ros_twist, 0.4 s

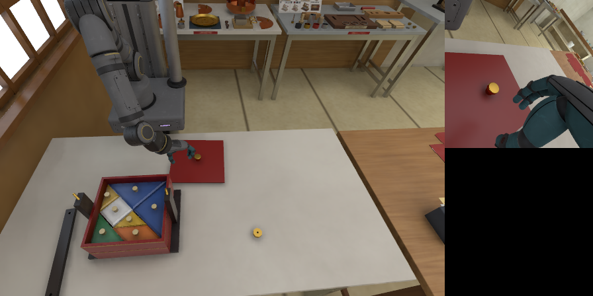R 345 180 111, 1 1 -100, -37 93 0, 48, tips 13 9 104, 20 70 105, 6 70 105. Base. Camera 837 256 754, -63 9 -77, 10 99 4

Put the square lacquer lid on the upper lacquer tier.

twist: {linear: {x: -0.107, y: 0.097, z: -0.098}, angular: {x: -0.01, y: 0.00, z: 0.25}}
gripper: {position: 0.048}
thumb: {thumb_x: 0.000, thumb_y: 0.000, thumb_z: 0.000}
index: {index_x: 0.000, index_y: 0.000, index_z: 0.000}
middle: {middle_x: 0.000, middle_y: 0.000, middle_z: 0.000}
cmd_vel: {linear: {x: 0.000, y: 0.000}, angular: {z: 0.000}}
